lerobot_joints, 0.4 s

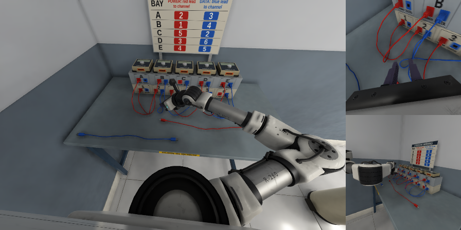R joints 71 91 -90 130 -96 40 9, 706 96 96, 46 60 -65, 80 -60 1, 28. Torso joints 607. Base. Head 5 50. Camera 247 7 544, 64 6 -76, 9 -100 0
{"j1.pos": 71.3, "j2.pos": 91.4, "j3.pos": -89.9, "j4.pos": 130.4, "j5.pos": -96.3, "j6.pos": 40.3, "j7.pos": 9.2, "grip.pos": 25, "t1.pos": 606.7, "forward.pos": 0.0, "left.pos": 0.0, "turn_left.pos": 0.0, "pan.pos": 5.0, "tilt.pos": 49.9}

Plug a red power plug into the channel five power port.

{"j1.pos": 76.1, "j2.pos": 83.4, "j3.pos": -92.1, "j4.pos": 129.6, "j5.pos": -77.6, "j6.pos": 43.6, "j7.pos": -24.5, "grip.pos": 25, "t1.pos": 606.7, "forward.pos": 0.2, "left.pos": 0.0, "turn_left.pos": 0.0, "pan.pos": 5.0, "tilt.pos": 49.9}
